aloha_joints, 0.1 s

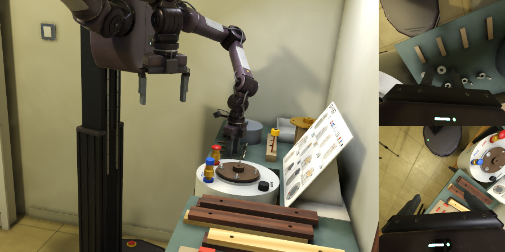R joints 161 66 -146 140 -80 24 -172, 323 -279 1158, 0 -1 -100, 58 82 -1, 110. L joints 64 55 -105 103 -56 -22 122, 365 245 832, 0 0 -100, 19 98 0, 38. Torso joints 853. Base. Camera 833 -1193 1430, -40 86 -31, 90 44 6
[1.110, 0.953, -1.832, 1.790, -0.986, -0.388, 2.135, 0.34, 2.813, 1.152, -2.557, 2.437, -1.402, 0.413, -3.007, 1.00, 0.853, 0.000, 0.000, 0.000]

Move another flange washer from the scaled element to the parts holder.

[1.116, 0.959, -1.827, 1.803, -0.999, -0.388, 2.143, 0.34, 2.813, 1.152, -2.556, 2.438, -1.403, 0.414, -3.006, 1.00, 0.853, 0.000, 0.000, 0.000]
